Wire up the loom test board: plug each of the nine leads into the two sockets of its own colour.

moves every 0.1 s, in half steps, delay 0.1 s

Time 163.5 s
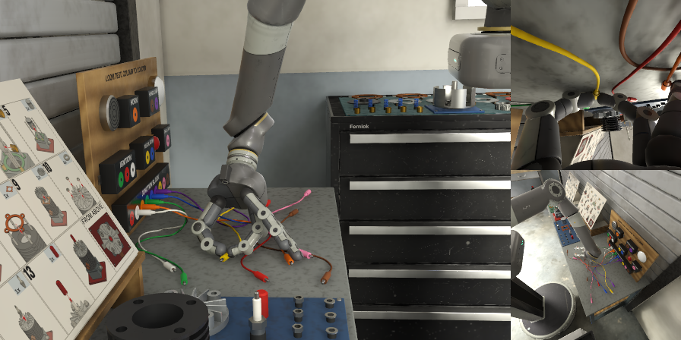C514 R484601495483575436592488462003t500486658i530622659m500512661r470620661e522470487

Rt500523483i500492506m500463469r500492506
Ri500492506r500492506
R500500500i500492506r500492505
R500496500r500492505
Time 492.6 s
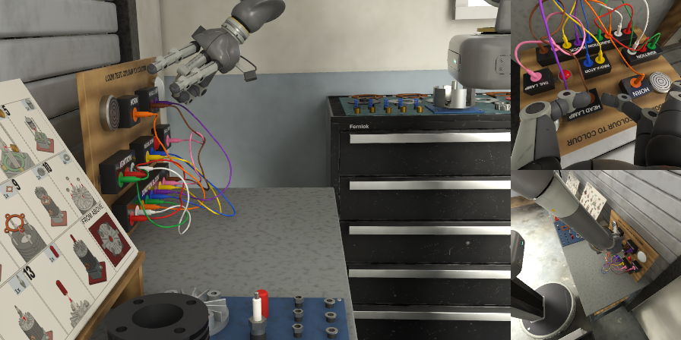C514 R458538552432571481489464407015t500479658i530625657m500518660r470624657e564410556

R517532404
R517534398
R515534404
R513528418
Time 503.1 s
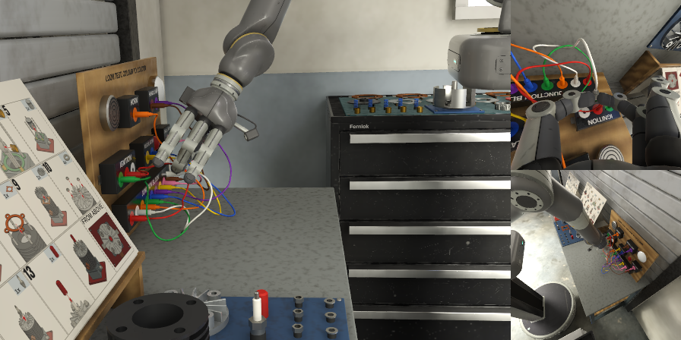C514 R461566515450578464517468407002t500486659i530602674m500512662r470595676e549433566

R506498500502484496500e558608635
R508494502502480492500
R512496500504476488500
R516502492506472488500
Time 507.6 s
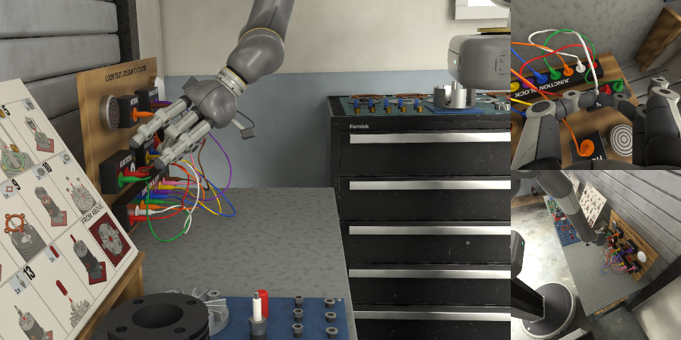C514 R455560516432571480489464407002t500486659i530602674m500512662r470595676e543421537

hold
R502502500
hold
R500500500
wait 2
R498506500496500500500
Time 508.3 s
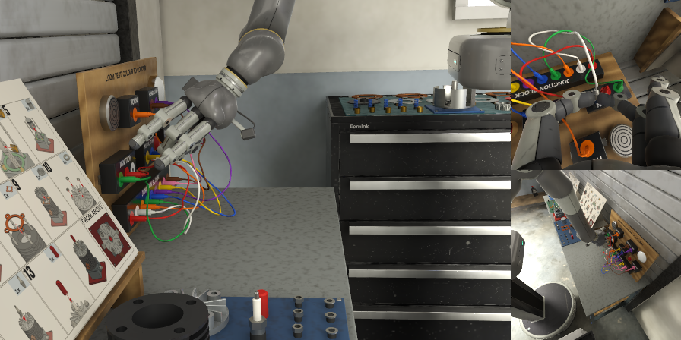C514 R456560516432571480489464407002t500486659i530602674m500512662r470595676e543421537

R496514500492500502500
R494524504488500502500
R492530502484498502500
R488528502484500502500
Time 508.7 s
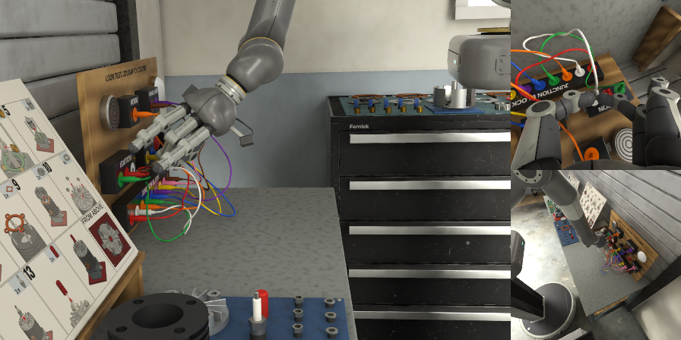C514 R454565516432568474490456411002t500486659i530602674m500512662r470595676e541428545

R486522502486500502500
R482512502
R478506504496500500500
R478500502498500500500
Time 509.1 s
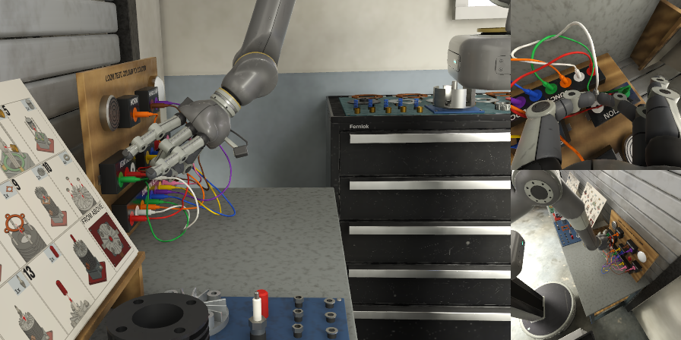C514 R450568517431566470490450414002t500486659i530602674m500512662r470595676e539434551

R482500502502500500500
R488494502506500500500
R494490500512500498500
R498488498516500498500
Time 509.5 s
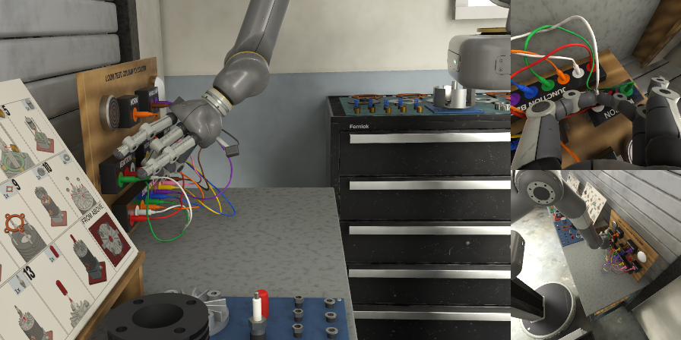C514 R447567517432568472490454412002t500486659i530602674m500512662r470595676e538433548

R500488496516500498500
R500490498514500500500
R500494500512500500500
hold
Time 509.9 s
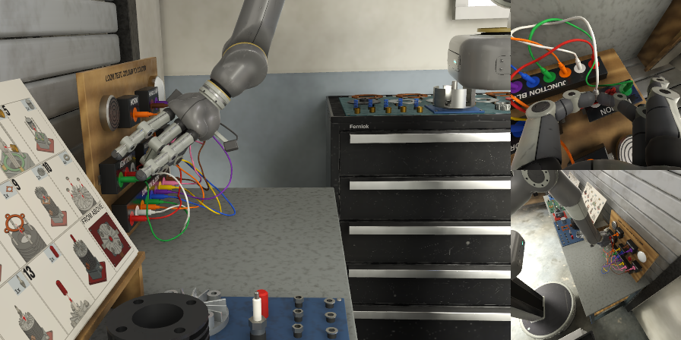C514 R447565517432570479490463407002t500486659i530602674m500512662r470595676e538428538

R500498500
hold
hold
R496500500
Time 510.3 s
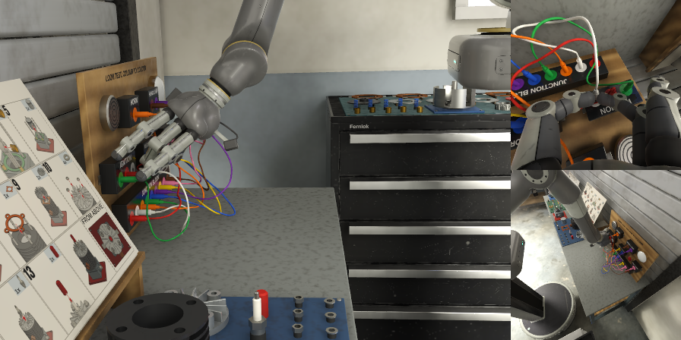C514 R447565517432571480490464407002t500486659i530602674m500512662r470595676e538428537

R494500502
R494500502
R494500502
R494500500
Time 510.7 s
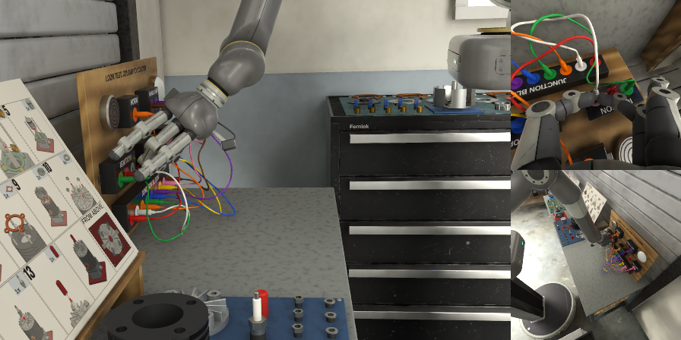C514 R446565517432571480490464407002t500486659i530602674m500512662r470595676e537428537

R492500500
hold
R492498500
hold
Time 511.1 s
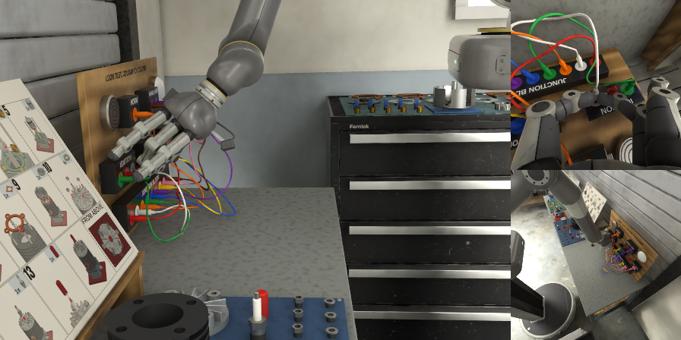C514 R445565517432571480490464407002t500486659i530602674m500512662r470595676e537428537

R492500500
hold
hold
R490498500
hold
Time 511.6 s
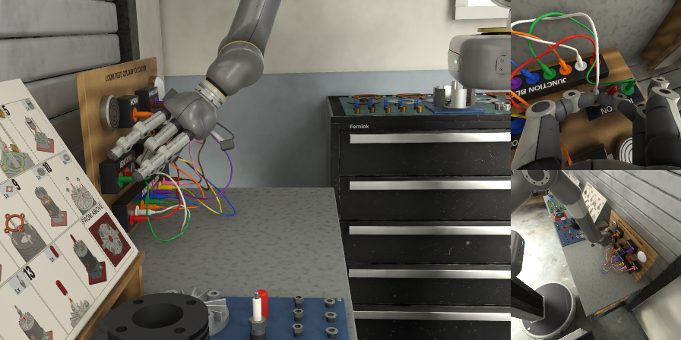C514 R445565518432571480490464407002t500486659i530602674m500512662r470595676e537429537

R490500500
R488500500
hold
hold
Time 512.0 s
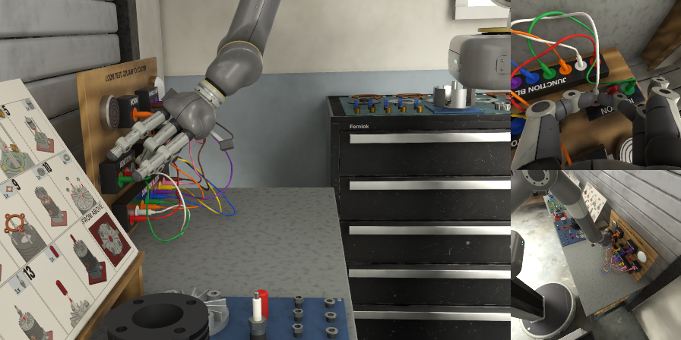C514 R445565518432571480490464407002t500486659i530602674m500512662r470595676e537429537

R488498500
R486498502
hold
R484498500
hold
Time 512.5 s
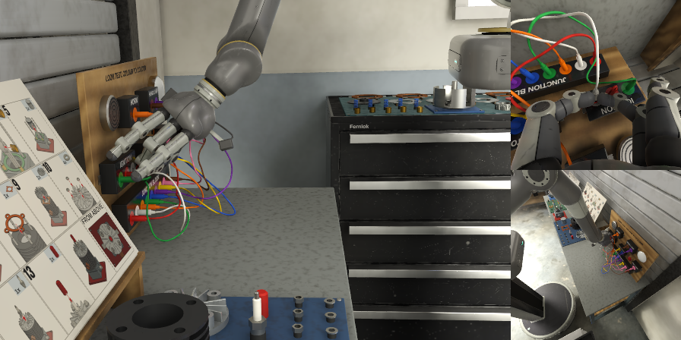C514 R445565518433571480490464407002t500486659i530602674m500512662r470595676e537429538

hold
hold
hold
R494498500
R496496498t500525481i500506497
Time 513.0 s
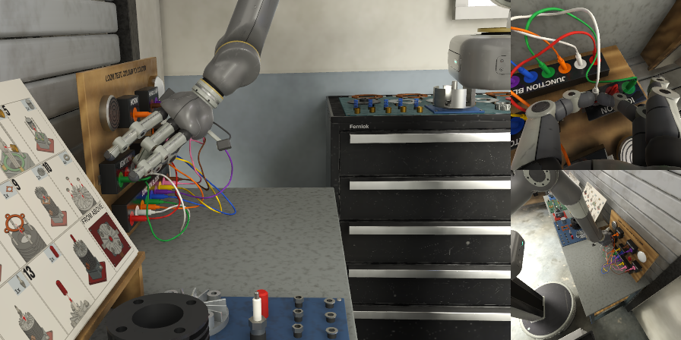C514 R444565518432571480490464407002t500486659i530602674m500512662r470595676e537429537

R496496498500500500500t500518486m500471478r500508496
Rt500505494i500511492m500490491r500517491
Rt500495499i500515489m500505498r500523487
Rt500494499m500507499r500517489
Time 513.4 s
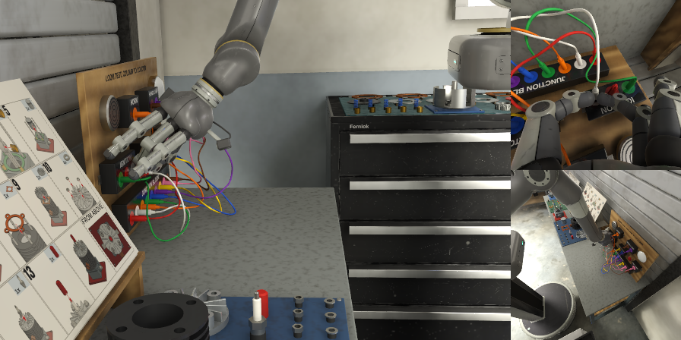C514 R444565517433571480489464407003t500485659i530609669m500511661r470605671e537429537

Rt500494499i500512490m500509500r500515489
Ri500507493m500505501r500506495
Rr500509492
R500502500498500502500t500498500r500505496
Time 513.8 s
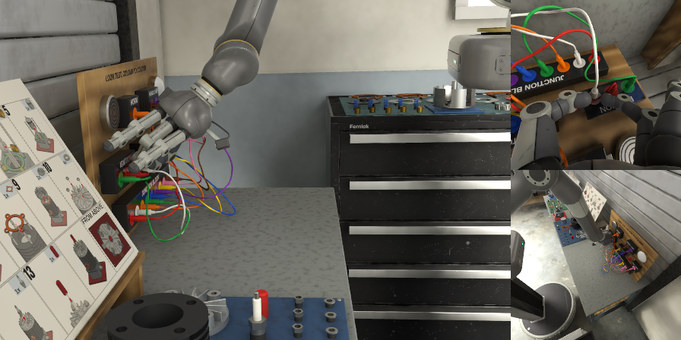C514 R443565517432571480490464407015t500480658i530622658m500518660r470621661e537429537

R502508500490496510500i500502499m500499500r500503497
R506514498480492518500t500504500m500496500
R504514498478492518500m500495500
R502510496480494516500t500505500m500495500
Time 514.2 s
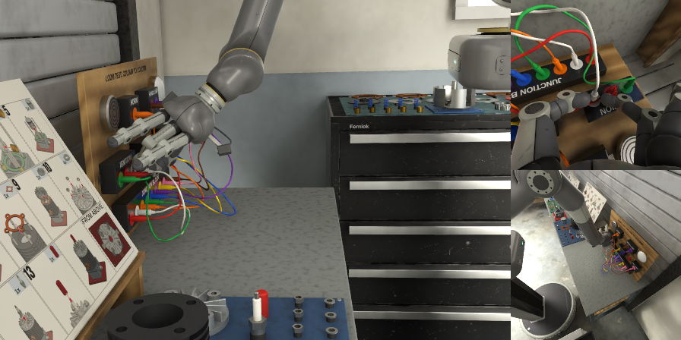C514 R444567517428563471496455411013t500480657i530626656m500517660r470624657e537436549

R500506496488496510500t500504500m500495500
Rt500499501m500498500
Rt500507496i500498502m500486492r500497503
Rt500516490i500494505m500473481r500493506
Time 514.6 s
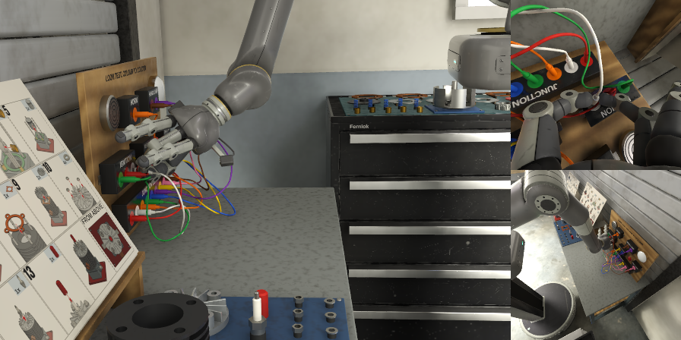C514 R444567516425556465501449414008t500483658i530625657m500514661r470624657e537440554

Rt500523484i500491508m500465472
Ri500492507m500467474r500492506
Rt500522486i500492506r500492506
R500496498498500496500i500492506m500467475r500492506
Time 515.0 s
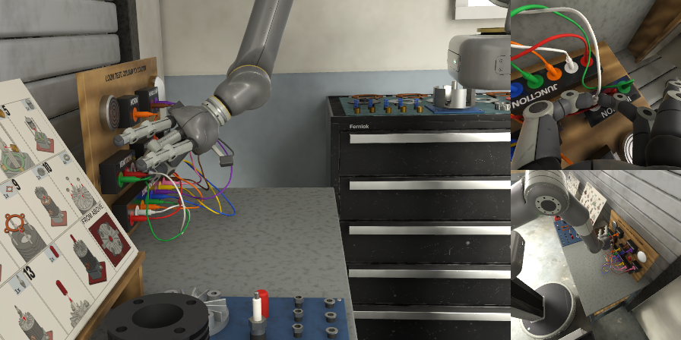C514 R444568516425556465501448414003t500484657i530617664m500511659r470616664e537440554

R500494498496496484500i500493505r500492505
R498492500498494476500r500492505e522492532
R494492502500496484500r500492505
R490496502i500501499r500492505
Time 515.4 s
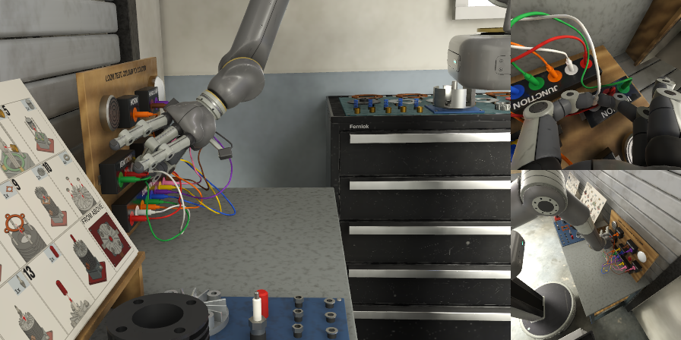C514 R444567516433564463496447415003t500485657i530607671m500511659r470607670e540439558

R484498500r500493504
R480496500
R478496502
R474496502r500498501
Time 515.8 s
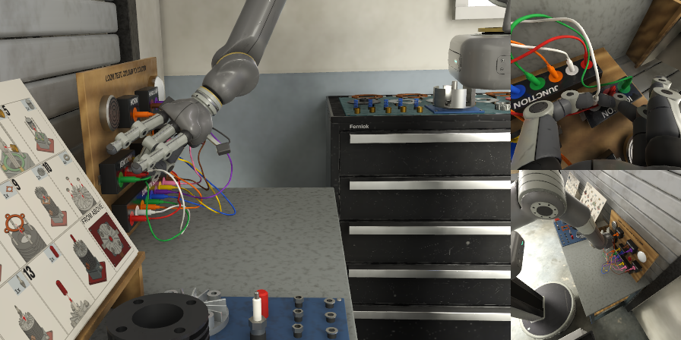C514 R443567516434565463496447415003t500485656i530604673m500511658r470599675e540440559

R476496500
R472496500
hold
R476494500
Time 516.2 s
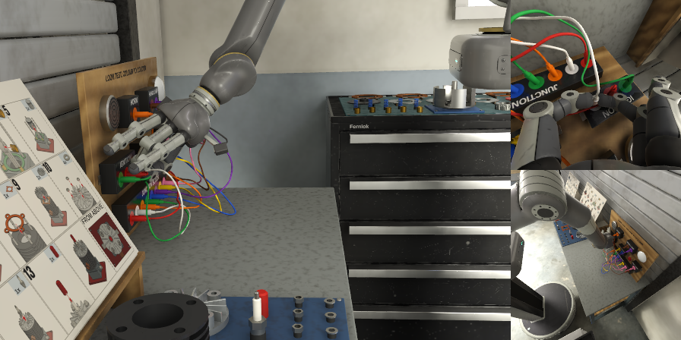C514 R442567516434565463496447415003t500485656i530603673m500511658r470598675e540440559

R488496500
R496496500
R500496498
R502496498
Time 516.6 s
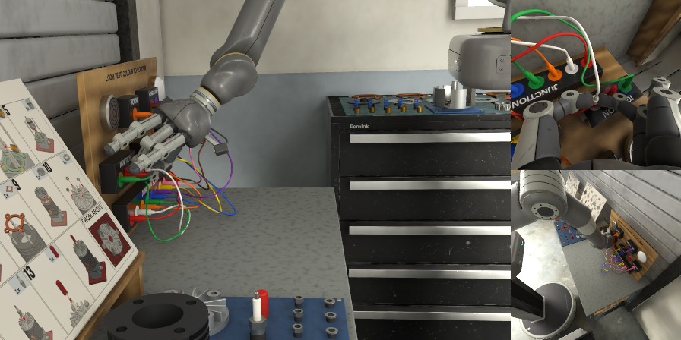C514 R442567517434565463496447415003t500485656i530603673m500511658r470598675e540439558

hold
R502498500
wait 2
R496498500
R492498500
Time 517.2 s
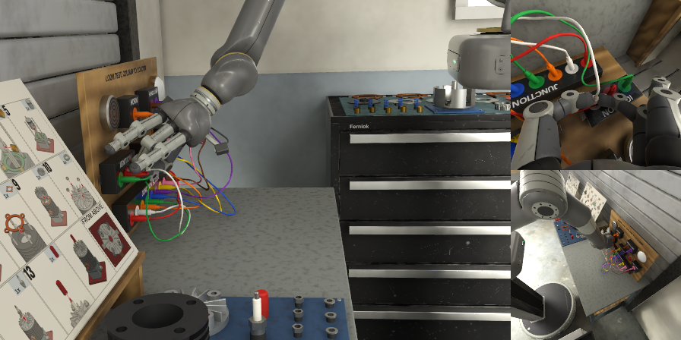C514 R443567517434565463496447415003t500485657i530603673m500511659r470598675e540439559

R488498500
R486498500
hold
Ri500506496r500499500
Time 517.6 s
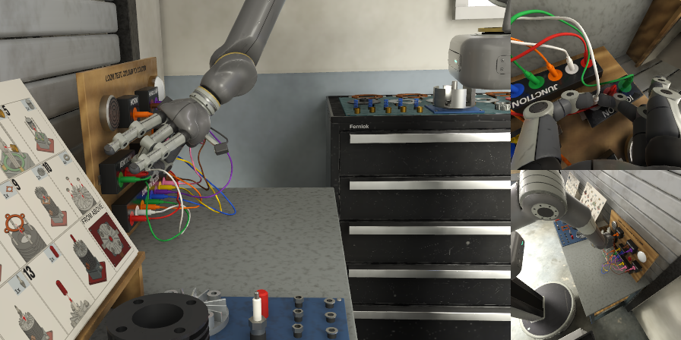C514 R442567517434565463496447415003t500485656i530603673m500511658r470598675e540440559

R494496500t500516490m500475483r500506496
R500496498t500504497i500512492m500492495r500516491
R502498498t500496501i500519486m500505501r500516490
Rt500495501m500507501r500516489
Rt500496501i500510492m500508501r500509493
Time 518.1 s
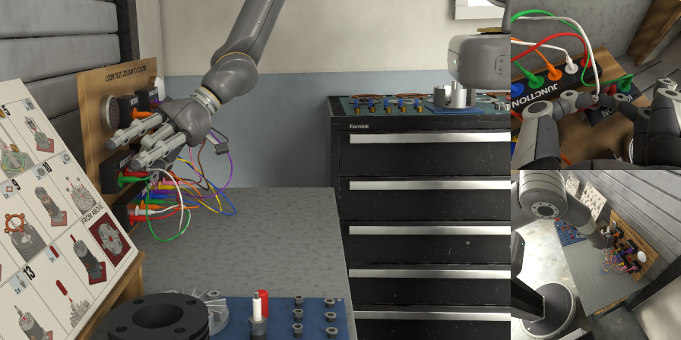C514 R443567516434565463496447415007t500482657i530616665m500513659r470613667e540439559

R502498500t500497501i500505496m500507502r500509492
R508494502t500498501i500504496m500506502
R514486504t500498501r500505496
R526474508i500504497m500501501
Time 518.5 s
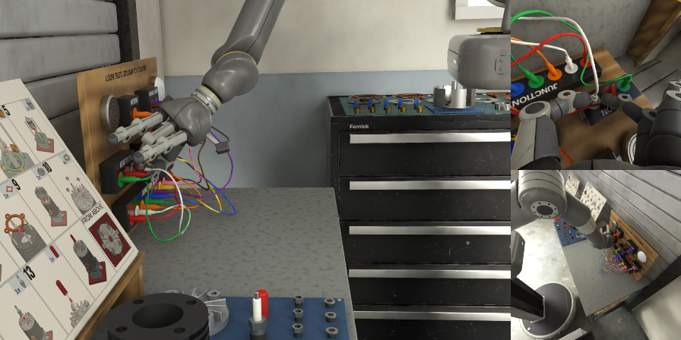C514 R444566517434565463496447415018t500479658i530622660m500520661r470617664e541437559

R538464508504500500500t500496500i500505496m500503500
R554464501516500498500t500488501i500504496m500510499r500505496
R568468493528500496500t500487500i500501499m500512499r500504496
R586468483528502496500
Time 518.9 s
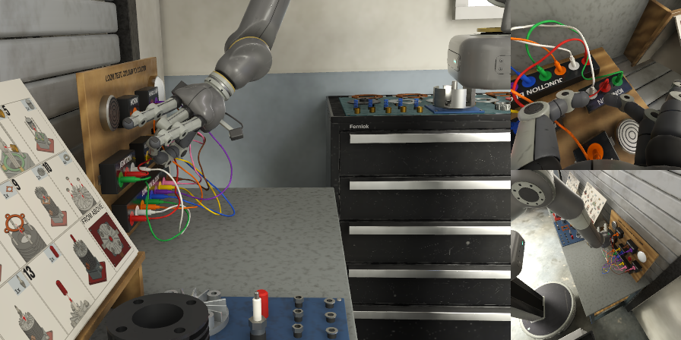C514 R454558518434568468496454411030t500473658i530624658m500526660r470622659e546422548

R598470481524504498500i500503497
R598472487518502498500i500503497
R590476487512500498500
R574480487508500498500
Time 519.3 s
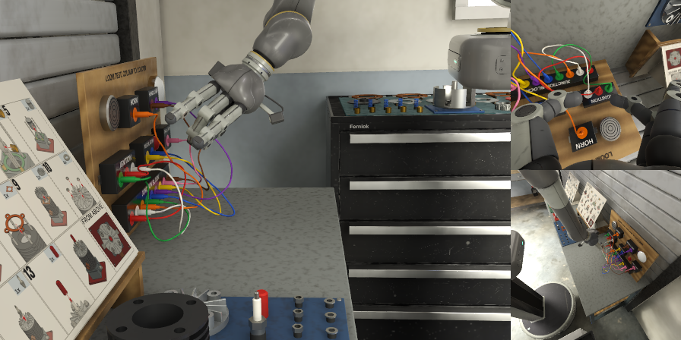C514 R474552514434573480495469405045t500465658i530623659m500533660r470625657e554408531

R558486489506500498500
R538492492
R522494498
R510498498
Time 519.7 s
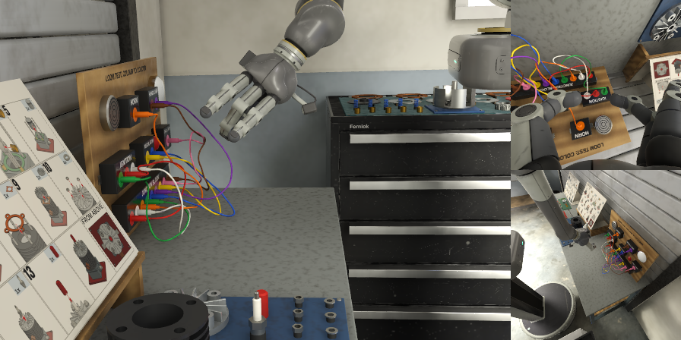C514 R486549512435574483494472404045t500465658i530623659m500533660r470625657e559403527

hold
hold
hold
hold
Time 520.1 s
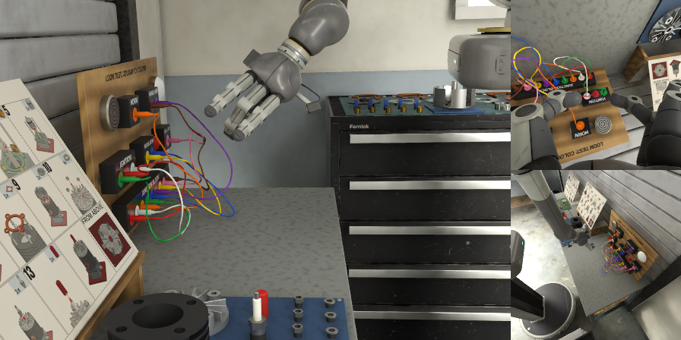C514 R486549512435574483494472404045t500465658i530623659m500533660r470625657e559403527

hold
hold
hold
hold
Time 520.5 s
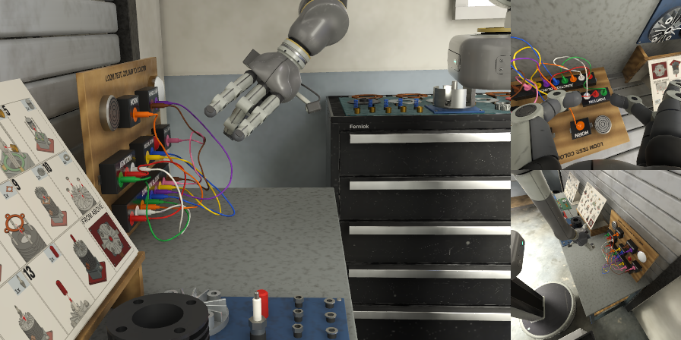C514 R486549512435574482494472404045t500465658i530623659m500533660r470625657e559403527

hold
hold
hold
hold
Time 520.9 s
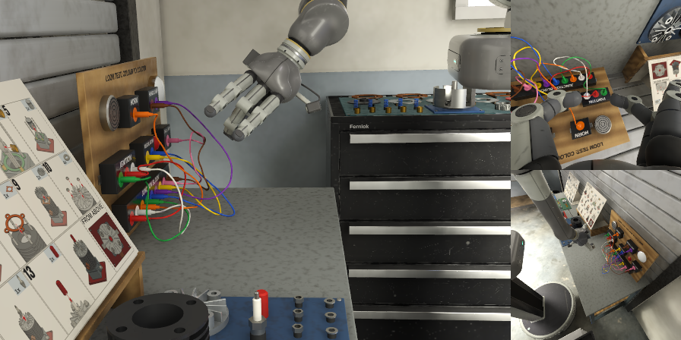C514 R486549512435574482494472404045t500465658i530623659m500533660r470625657e559403527

done
